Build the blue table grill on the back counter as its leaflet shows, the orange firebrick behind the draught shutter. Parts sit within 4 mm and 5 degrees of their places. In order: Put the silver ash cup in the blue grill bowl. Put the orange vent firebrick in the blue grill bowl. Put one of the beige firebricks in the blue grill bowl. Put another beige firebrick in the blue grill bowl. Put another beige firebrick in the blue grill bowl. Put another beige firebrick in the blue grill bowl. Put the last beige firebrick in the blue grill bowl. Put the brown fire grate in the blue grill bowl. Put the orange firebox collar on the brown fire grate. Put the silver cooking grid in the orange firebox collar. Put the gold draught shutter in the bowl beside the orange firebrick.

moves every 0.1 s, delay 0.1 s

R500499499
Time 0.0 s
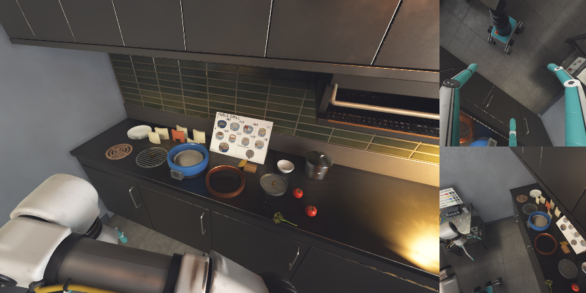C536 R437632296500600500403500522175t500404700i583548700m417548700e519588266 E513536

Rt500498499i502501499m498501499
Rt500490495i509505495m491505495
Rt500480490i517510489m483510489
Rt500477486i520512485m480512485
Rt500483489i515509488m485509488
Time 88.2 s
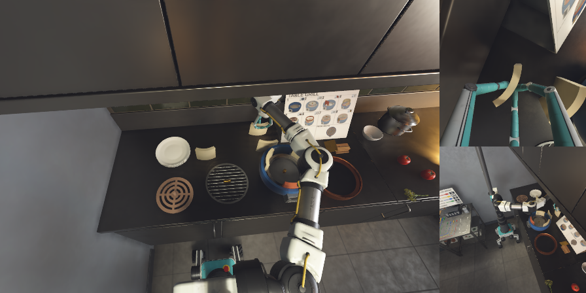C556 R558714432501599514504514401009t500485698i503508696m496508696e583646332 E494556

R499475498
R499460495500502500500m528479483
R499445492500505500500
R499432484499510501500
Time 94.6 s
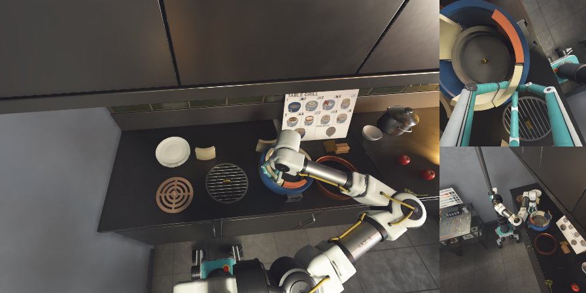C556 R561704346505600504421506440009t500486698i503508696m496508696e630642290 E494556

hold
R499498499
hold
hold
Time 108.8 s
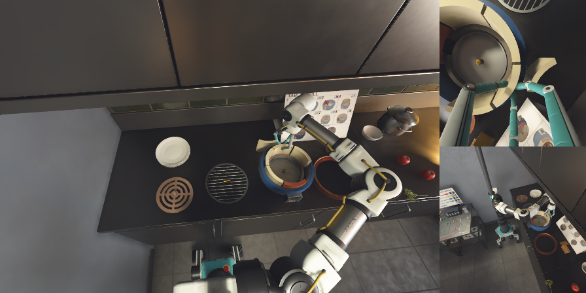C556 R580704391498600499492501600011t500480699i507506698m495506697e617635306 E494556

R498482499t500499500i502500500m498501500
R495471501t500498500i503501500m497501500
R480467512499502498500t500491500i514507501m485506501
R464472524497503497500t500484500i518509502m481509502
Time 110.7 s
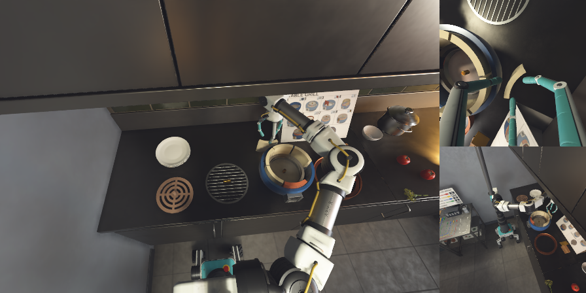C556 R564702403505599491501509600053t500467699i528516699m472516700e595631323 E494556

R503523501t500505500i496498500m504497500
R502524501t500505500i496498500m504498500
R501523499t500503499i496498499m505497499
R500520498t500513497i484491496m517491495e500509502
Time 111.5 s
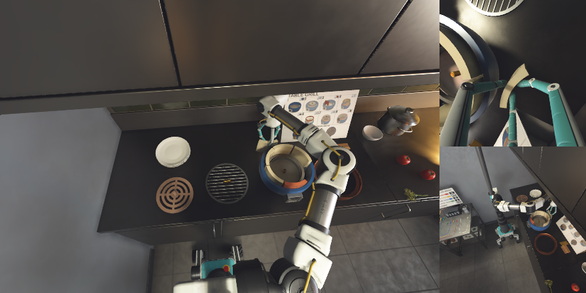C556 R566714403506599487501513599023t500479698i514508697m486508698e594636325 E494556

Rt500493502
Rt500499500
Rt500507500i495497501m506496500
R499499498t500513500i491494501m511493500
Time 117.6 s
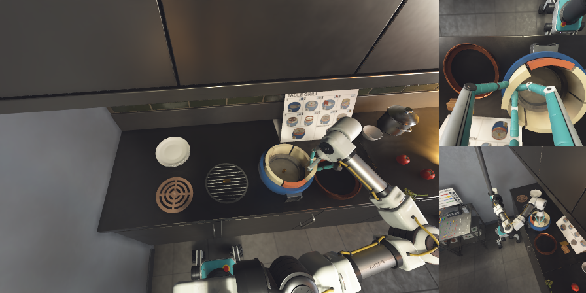C556 R607695352508600503409506541008t500485697i504508695m497508696e638648269 E494556

R499505498
R499505498
R499505498
R500505498
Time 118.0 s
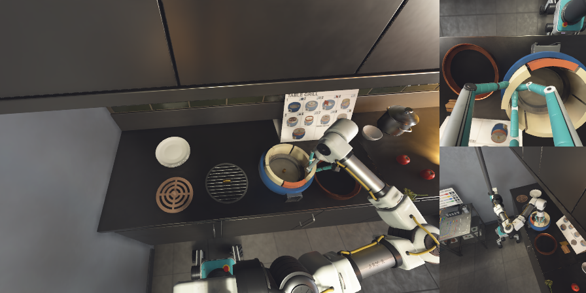C556 R607697352508600503409506541008t500485697i504508695m497508696e639648269 E494556

R499505499
R499505499
R499505499
R499504499
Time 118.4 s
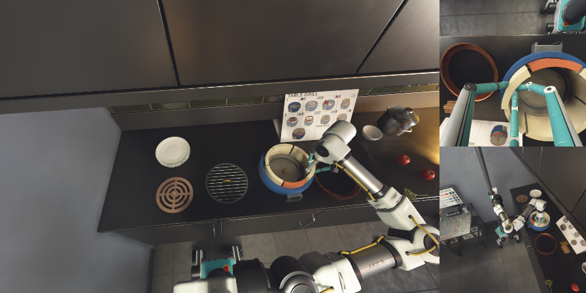C556 R607700352508600503409506541008t500485697i504508695m497508696e639649269 E494556

R498504499
R498505499
R498505498
R499505498
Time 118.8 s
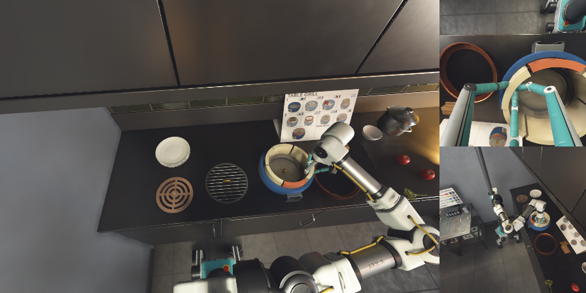C556 R607702352508600502409506541008t500485697i504508696m497508696e639649269 E494556

R499504498
R499505499
R499505499
R499504499
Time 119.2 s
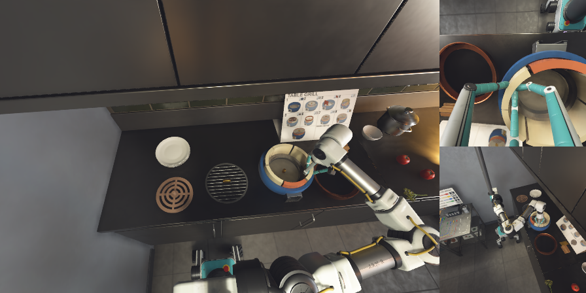C556 R607705352508600503409506541008t500485697i504508695m497508696e639650268 E494556

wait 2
Rt500522491i479484488m521483488
Rt500508498i493494497m507494497
R499498498t500499500i501500500m499500500
R499495498t500499500i501501500m499501500
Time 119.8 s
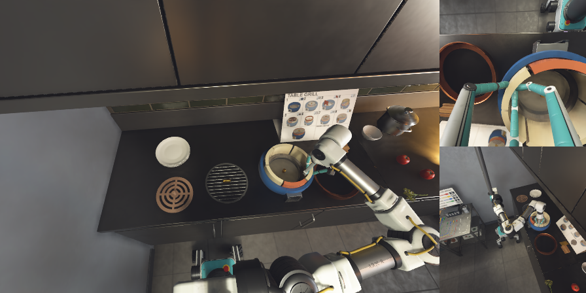C556 R607705352508600503409506541010t500484698i505508696m496508696e639650269 E494556

R499484498t500499500i501501500m499501500
R495473498500501500500t500499500i501500500m499500500
R478467497500503501500t500494500i507503500m493502500e496488509
R459470496500506501500t500485501i517506502m483506502e494484516
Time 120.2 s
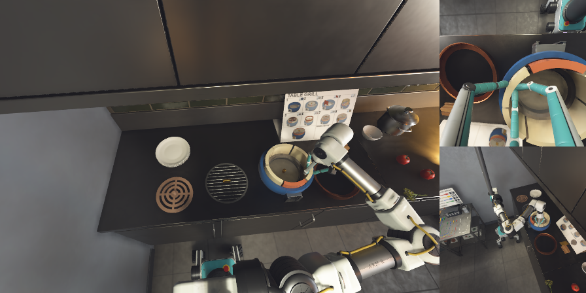C556 R606700352508600502409506542015t500482698i507509696m494509696e638648270 E494556

R439479494501510501500t500488501i517506503m482506503e491480522
R428489492501512501500t500494501i512503502m488504502e488480527
R422495491500513501500i505501501m495501501e485477531
R420498490500513502500m498500501
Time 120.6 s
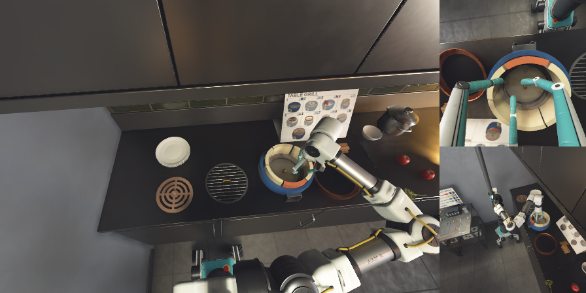C556 R586693350508600503414505551047t500469699i525515699m475516699e634640279 E494556

R419498490500513502500m498500500
R419499490500513502500i501500500m499500500
R420499490500513502500e470474540
R420501490500513502500e467475540
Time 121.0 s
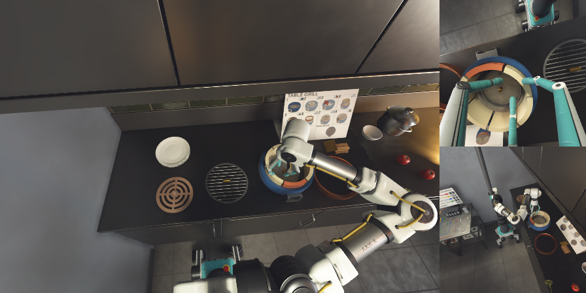C556 R560693347507600502423504564049t500469699i526516699m473516699e625631294 E494556

R420504491501513502500e463476540
R420508490501513503500e457479541
R421511491500513503500e454481540
R421512490500513503500
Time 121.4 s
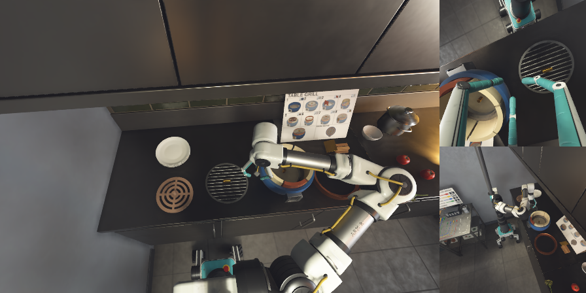C556 R533695345506600502434503575050t500469699i527516699m473516699e610622308 E494556

R421513490500513502500
R421513490500513502500
R421513491500513502500e438492534
R421513491501513502500e435493530
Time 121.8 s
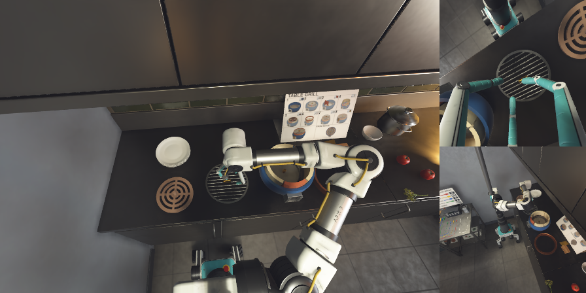C556 R507700342504600501446502584050t500469699i527516699m473516699e589618322 E494556

R421513490501513502500e433495526
R421513490501513502500e432498522
R421513491500513503500e431501518
R421513491500513503500e430504514
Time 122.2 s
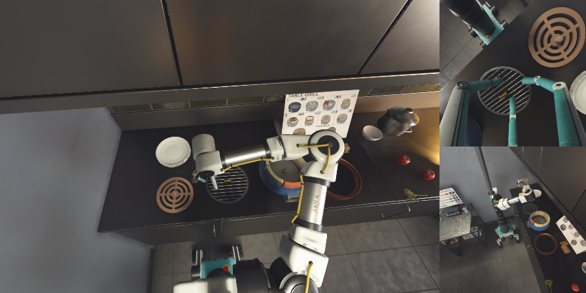C556 R481705339503600500460501591050t500469699i527516699m473516699e565616330 E494556

R421513491500513502500e429506510
R422513490500513502500e429509506
R426515490500512502500e433510502
R434516491501511502500
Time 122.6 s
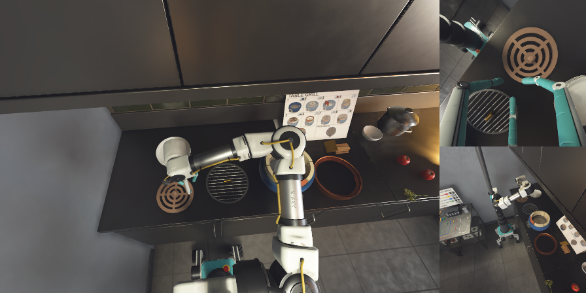C556 R455709336502600499474501597050t500469699i527516699m473516699e540618332 E494556

R453519494501509502500
R472520496501507502500
R489515498
R497507499500502501500
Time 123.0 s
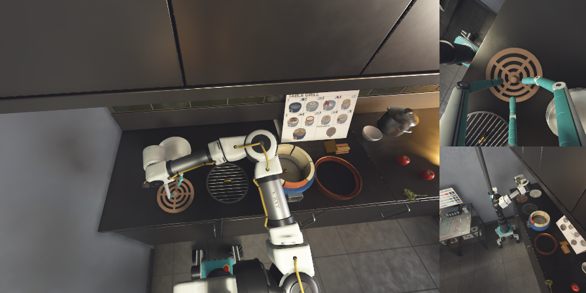C556 R440716334500600500484500599050t500469699i527516699m473516699e529622333 E494556

hold
hold
hold
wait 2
R500510500501500500500t500504500i497498500m504498500
